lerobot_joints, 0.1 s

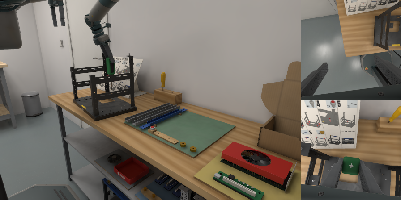R joints 104 10 -117 106 -108 67 -71, 620 16 1078, 39 -1 -92, -11 -99 -4, 42. L joints 109 68 -81 116 -72 110 -128, 472 400 1306, 0 0 -100, 0 -100 0, 128. Torso joints 863. Base. Camera -76 -1058 1219, 67 68 -31, 71 -70 0
{"right_j1.pos": 103.7, "right_j2.pos": 10.4, "right_j3.pos": -116.5, "right_j4.pos": 106.4, "right_j5.pos": -108.1, "right_j6.pos": 66.5, "right_j7.pos": -71.2, "right_grip.pos": 32, "left_j1.pos": 108.7, "left_j2.pos": 68.0, "left_j3.pos": -81.5, "left_j4.pos": 116.1, "left_j5.pos": -71.7, "left_j6.pos": 109.8, "left_j7.pos": -128.3, "left_grip.pos": 100, "t1.pos": 863.1, "forward.pos": 0.0, "left.pos": 0.0, "turn_left.pos": 0.0}

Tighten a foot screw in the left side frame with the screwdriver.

{"right_j1.pos": 101.5, "right_j2.pos": 2.1, "right_j3.pos": -114.5, "right_j4.pos": 101.0, "right_j5.pos": -107.2, "right_j6.pos": 68.4, "right_j7.pos": -67.7, "right_grip.pos": 25, "left_j1.pos": 108.7, "left_j2.pos": 68.0, "left_j3.pos": -81.5, "left_j4.pos": 116.1, "left_j5.pos": -71.6, "left_j6.pos": 109.7, "left_j7.pos": -128.2, "left_grip.pos": 100, "t1.pos": 863.2, "forward.pos": 0.0, "left.pos": -0.2, "turn_left.pos": 0.0}
